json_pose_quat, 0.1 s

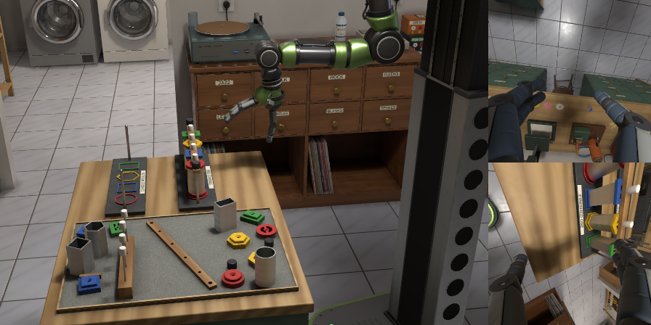R 385 -302 970, 50 -13 -86, 83 -22 51, 126, tips 0 -75 146, 12 74 147, -12 74 147. L 208 898 1228, 0 0 -100, -98 19 0, 73, tips 0 46 146, 12 -45 147, -12 -45 147. Base. Camera 1009 1363 1717, -31 -85 -44, -94 35 -1
{"right": {"position": [0.385, -0.302, 0.970], "rotation": [0.212, 0.764, 0.587, 0.161], "gripper": 0.126, "thumb": [0.000, -0.075, 0.146], "index": [0.012, 0.074, 0.147], "middle": [-0.012, 0.074, 0.147]}, "left": {"position": [0.208, 0.898, 1.228], "rotation": [0.001, -0.637, 0.771, 0.001], "gripper": 0.073, "thumb": [0.000, 0.046, 0.146], "index": [0.012, -0.045, 0.147], "middle": [-0.012, -0.045, 0.147]}, "base": [0.000, 0.000, 0.000]}

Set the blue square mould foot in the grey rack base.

{"left": {"gripper": 0.074}, "base": [0.000, 0.000, -0.002]}
